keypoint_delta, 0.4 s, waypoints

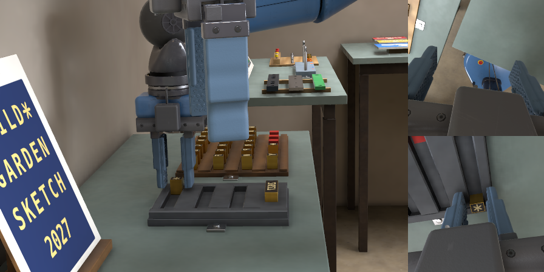R -53 269 934, 0 100 0, -99 0 12, 28. L 5 97 521, 0 100 0, -14 0 99, 94. Base. Camera 1125, -1 22 98, 100 5 0

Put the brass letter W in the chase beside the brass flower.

R502483504499500500499500500 L500500500
